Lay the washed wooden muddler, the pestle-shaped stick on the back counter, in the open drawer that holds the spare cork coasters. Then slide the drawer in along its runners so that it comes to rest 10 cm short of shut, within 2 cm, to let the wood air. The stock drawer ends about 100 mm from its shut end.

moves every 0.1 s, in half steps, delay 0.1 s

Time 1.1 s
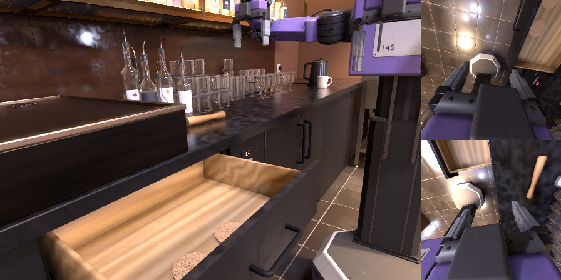C515 R530484482500600500422500562094e554464554 L579503375500600500422500562094e657424394

hold
R494506507
R484518519500502500496
R465534535500504500500
R449552554500506500496
R436564568500508500500
R430572575500510500497
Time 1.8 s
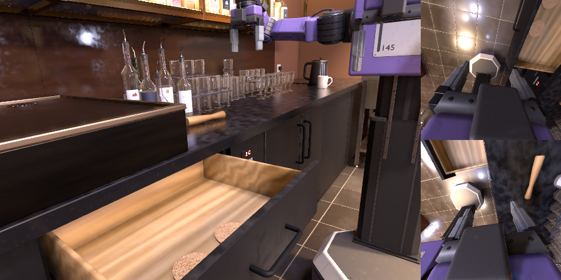C515 R524490488500600500423500564086e559465559 L579503375500600500421500562094e657424394

R427574578500510500500
R425576578500510500497e534498524
R423576579500508502500e527500518
R423576579502508502500
R425576580502508502500
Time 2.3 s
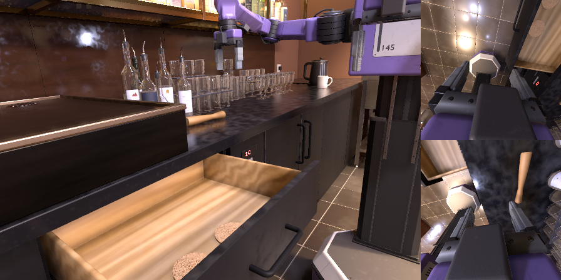C515 R509506503501600499427501569080e565465564 L579503375500600500421500562094e657424394

R425578578502508502494
R428584574500508502500
R433590571500508502497
R441594561500510500500
R452596551502510500500
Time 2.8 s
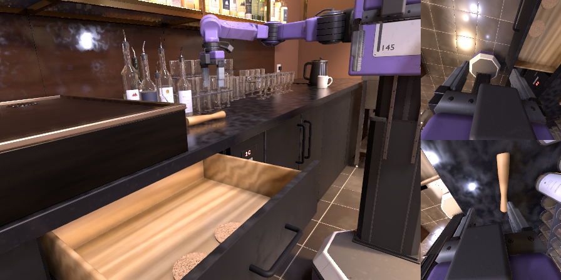C515 R493525520501600499432501573071e565468564 L579503375500600500421500562094e657424394

R466588533502510502500e488508491
R479570520
R492546508
R498522502500502502500
R500508500
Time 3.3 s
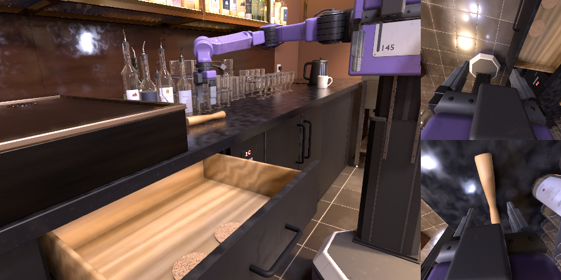C515 R489538525500600500435500576071e562470562 L579503375500600500421500562094e657424395

hold
hold
hold
R500522500
R502546500
R502574500
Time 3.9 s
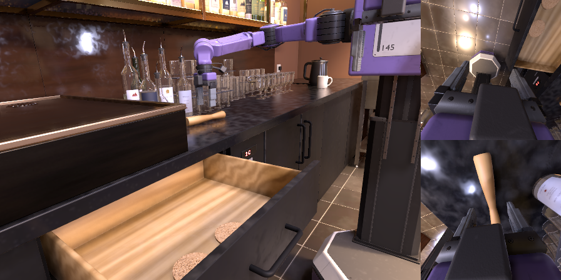C515 R488540525500600500436500577071e562470562 L579503375500600500421500562094e657424395

R502584498
R500576500
R502558500500500500500
R500534500
hold
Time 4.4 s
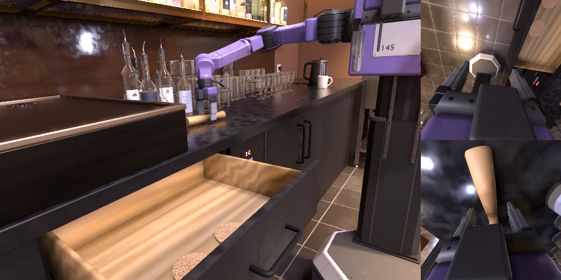C515 R489555525500600500436500576071e560473560 L579503375500600500421500562094e657424395

hold
R500500500500500500460
R500500500500500500460
R500500500500500500460
R500500500500500500469
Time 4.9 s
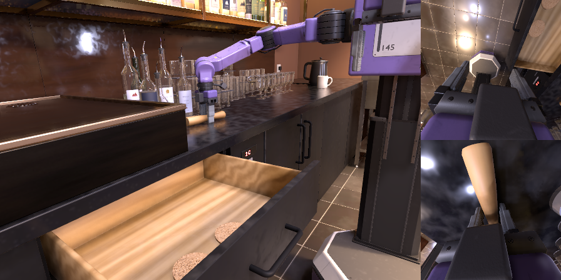C515 R489556525500600500436500577026e559473560 L579503375500600500421500562094e657424394

R500496498
R502484498
R505468497
R507448495
R510438494
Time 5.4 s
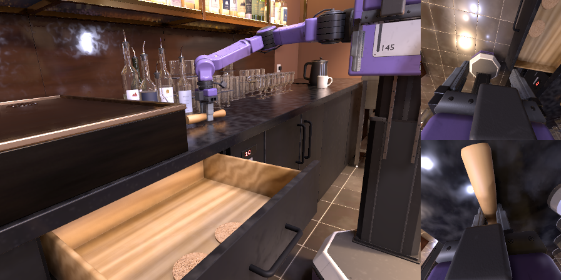C515 R489551524500600500436500577026e561472561 L579503375500600500421500562094e657424395

R508440493
R507454495
R503472497
hold
hold
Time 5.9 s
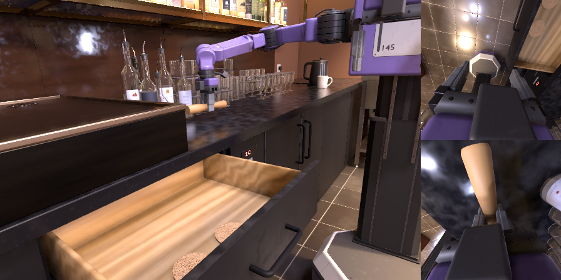C515 R490543523500600500436500577026e563471562 L579503375500600500421500562094e657424395

hold
R507498479500492500500
R514498456500484500500e491494496
R524498421500472500500e482496488
R531500398500464500500e473496482
R535500379500456500500e465502474
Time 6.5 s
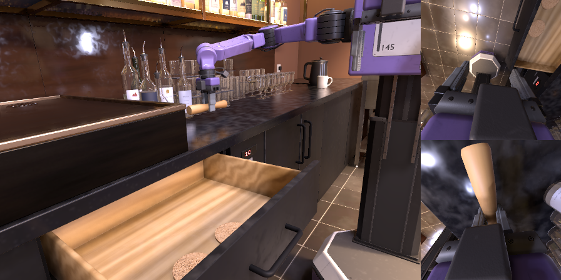C515 R492543516500600500429500570026e560471561 L579503375500600500421500562094e657424394

R537500371500454500500e458504466
R537498369500452500500e454504457
R540498367500452500500
R540498367498452500500
R540498367498452500500
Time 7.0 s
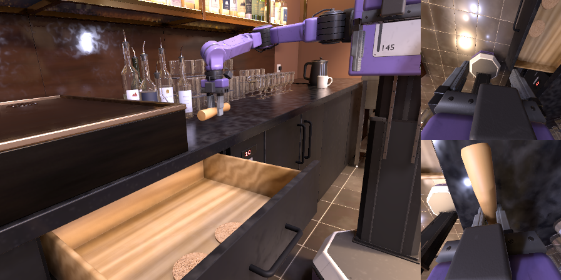C515 R500543490500600501410500543026e551472552 L579503375500600500421500562094e657424395

R538498367498452500500
R538498367500452500500
R538498367500452500500
R540498367500452500500
R539498369498452500500e459510407
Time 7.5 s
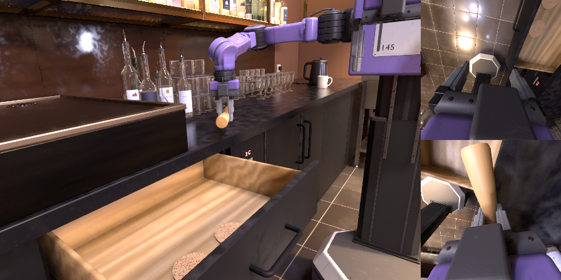C515 R508543462500600501400500510026e540473535 L579503375500600500421500562094e657424395

R539500369498452502500
R536506375498452502500
R534516383498454500500
R529534396498458500500
R526558412498464500500
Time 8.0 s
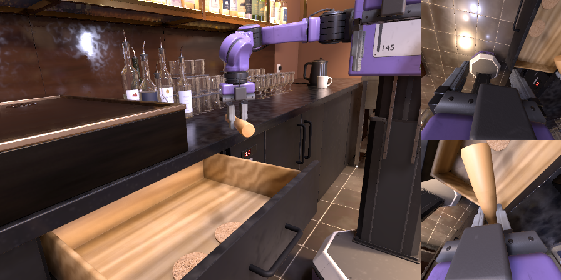C515 R516546434501600500404501473026e533475515 L579503375500600500421500562094e657424395

R521588433500476502500
R514614454
R508630475
R502638490
R500642498
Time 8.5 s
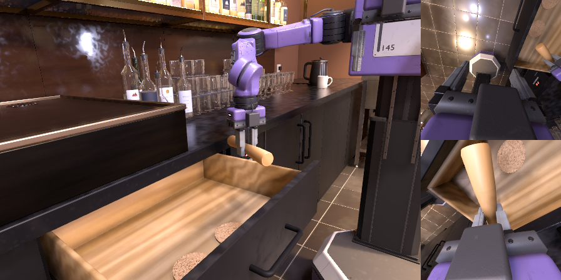C515 R519565424500600501407500463026e533483501 L579503375500600500421500562094e657424395

R500642502e519572469
R499638504e521570468
R499628504
R499604504
R499580504
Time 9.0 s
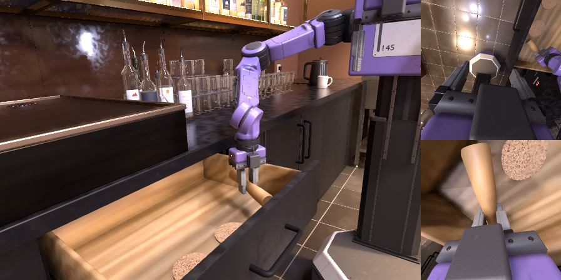C515 R519593424500600501407501463026e537497493 L579503375500600500422500562094e657424395

R499558504
R499544504
R499526504
hold
hold
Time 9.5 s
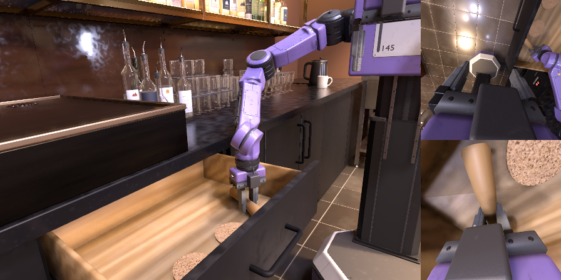C515 R519604425500600500407500463026e540501490 L579503375500600500421500562094e657424395

hold
R500500500500500500527
hold
hold
hold
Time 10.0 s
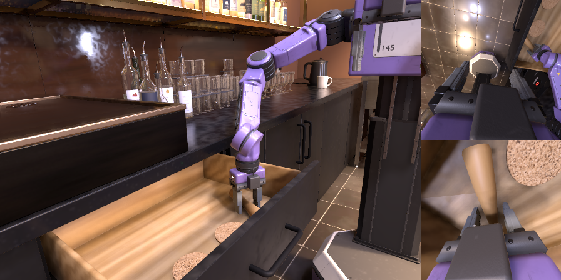C515 R519604425500600500407500463053e540501490 L579503375500600500421500562094e657424395

R500496500
R500478500
R502454500500500500495
R510422494499498506500
R521398486497496512492
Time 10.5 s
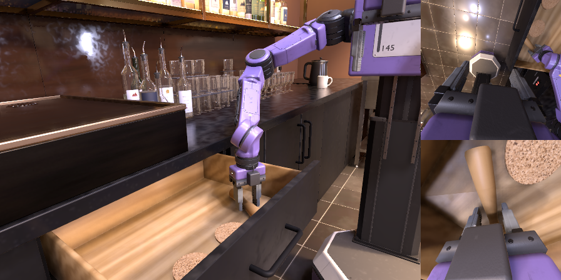C515 R519596424498600500407498463039e538498493 L579503375500600500421500562094e657424395

R534380477496492518500
R541374472495490523493
R548374468494490525500
R553376465494490527491
R564386459493490529500
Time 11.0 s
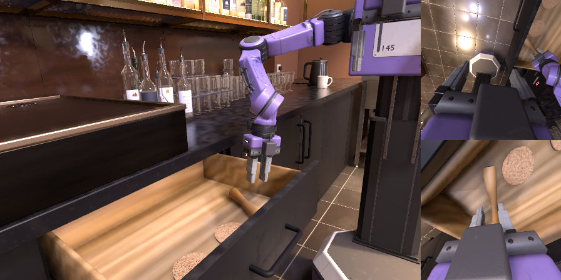C515 R528571418482598495411481457024e534485498 L579503375500600500421500562094e657424395

R579402450493488531492e498472471
R595430441493488531500e504484444
R607458434493488529493
R614480429493490529500
R614496429492490529493
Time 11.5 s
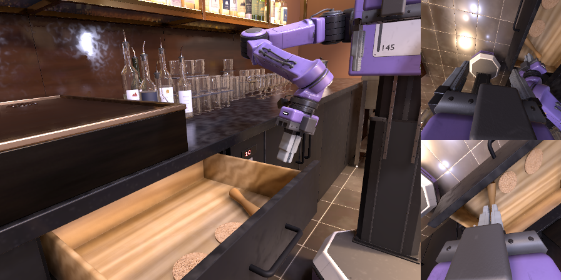C515 R545559407464593489420463452007e535482487 L579503375500600500421500562094e657424395

R607518434491488531500e544524387
R592542445491486533500e549554407
R554572469493486533500e547584445
R518590492492488529500e538600488
R490586510493492523500e525590518
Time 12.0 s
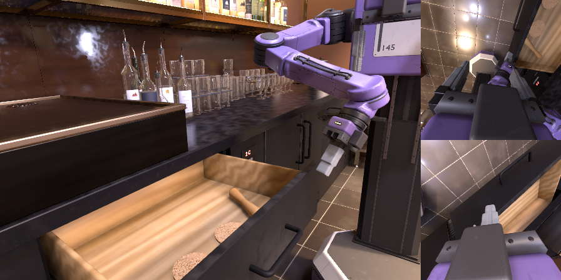C515 R561568397445581480435444449000e544492470 L579503375500600500421500562094e657424395

R482568515494494517500e515566524
R485540511
hold
hold
hold
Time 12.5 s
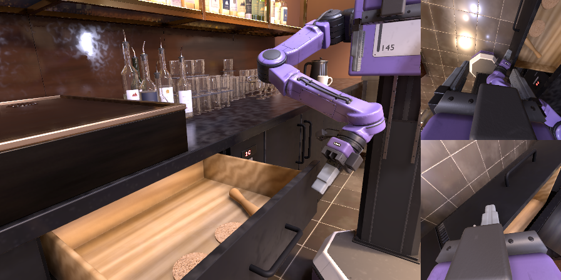C515 R559577399440576476441438449000e546501473 L579503375500600500421500562094e657424395

hold
hold
R490500510
R480500518
R468500526
R461500530
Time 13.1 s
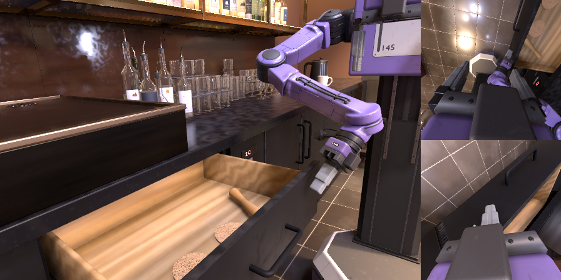C515 R557577401440577477441438449000e544500476 L579503375500600500421500562094e657424395

R450500540
R435500551
R423500561
R415500567 L497498503
R411500570
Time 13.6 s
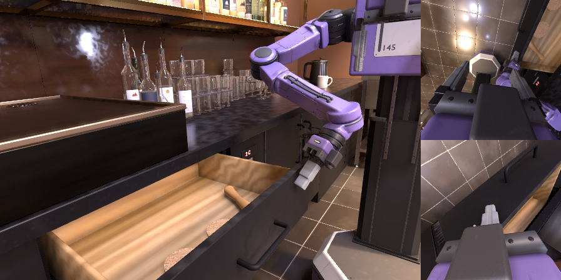C515 R547577409441577475441438448000e539498488 L579503375500600500421500562094e657424394

R411500570 L500500502
R413500569 L500500500
R415500569
R413500569
R415500567
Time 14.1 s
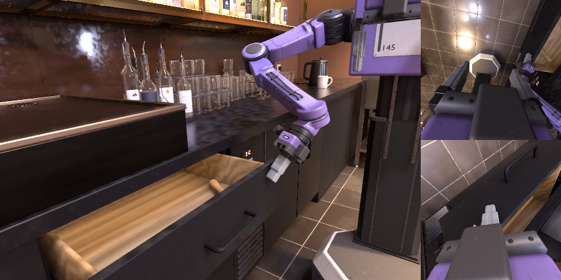C515 R531577421441577475441438448000e536493505 L579503375500600500422500562094e657424394

R421500562
R430500556
R440500550
R447500544
R455500535
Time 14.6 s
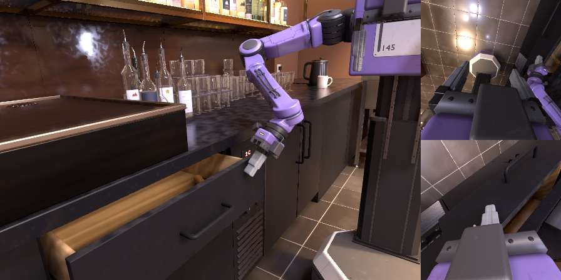C515 R518577432441577475441438448000e535489515 L579503375500600500421500562094e657424394

R465500529
R475500521
hold
L500500502
hold
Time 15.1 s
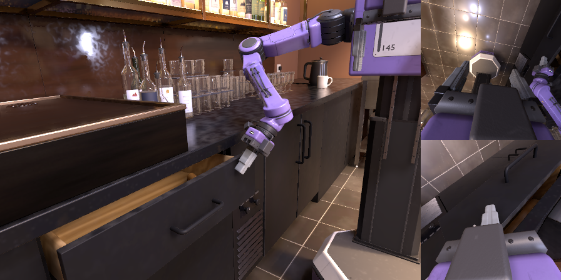C515 R513577436441577475441438448000e536488518 L579503375500600500421500562094e657424394

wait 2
R508498493
R525492481502502502526
R552478460
R572466444502500500540
R580452436500500500531
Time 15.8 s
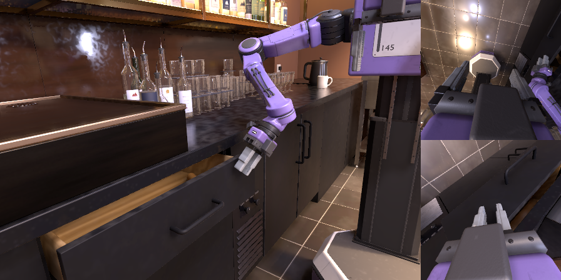C515 R518575433440576476441438449041e535489514 L579503375500600500422500562094e657424395

R577448437500500500517 L500500498
R562454450
R545466465
R525482481 L500500502
R512492490
